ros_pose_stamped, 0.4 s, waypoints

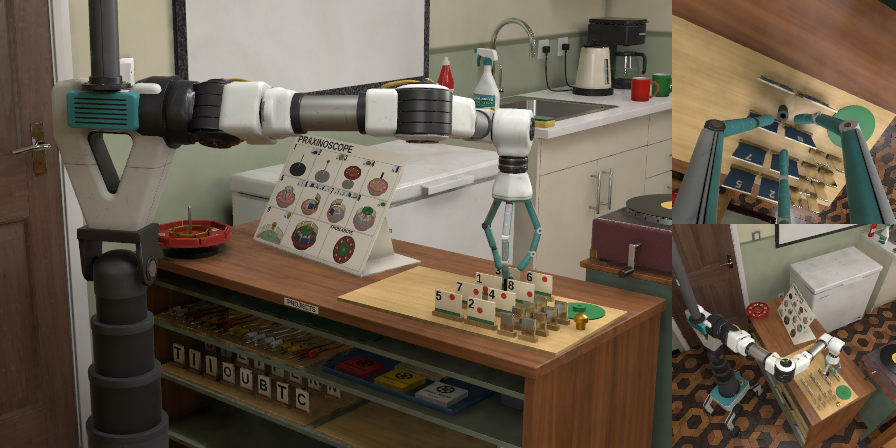R 341 -725 903, 0 0 -100, -55 -84 0, 51, tips 0 -25 200, 21 12 199, -41 23 199. Base. Camera -1827 -902 1543, 94 24 -25, 24 -97 0
pose: {position: {x: 0.3406, y: -0.7246, z: 0.9029}, orientation: {x: -0.958, y: 0.285, z: -0.001, w: 0.001}}
gripper: {position: 0.0510}
thumb: {thumb_x: 0.0000, thumb_y: -0.0245, thumb_z: 0.1998}
index: {index_x: 0.0213, index_y: 0.0119, index_z: 0.1994}
middle: {middle_x: -0.0405, middle_y: 0.0234, middle_z: 0.1995}
base: {forward: 0.0000, left: 0.0000, turn_left: 0.000}

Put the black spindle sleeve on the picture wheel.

pose: {position: {x: 0.3425, y: -0.7227, z: 0.8697}, orientation: {x: -0.961, y: 0.276, z: -0.001, w: 0.002}}
gripper: {position: 0.0505}
thumb: {thumb_x: 0.0000, thumb_y: -0.0236, thumb_z: 0.1993}
index: {index_x: 0.0209, index_y: 0.0122, index_z: 0.1990}
middle: {middle_x: -0.0402, middle_y: 0.0237, middle_z: 0.1994}
base: {forward: 0.0000, left: 0.0001, turn_left: 0.000}
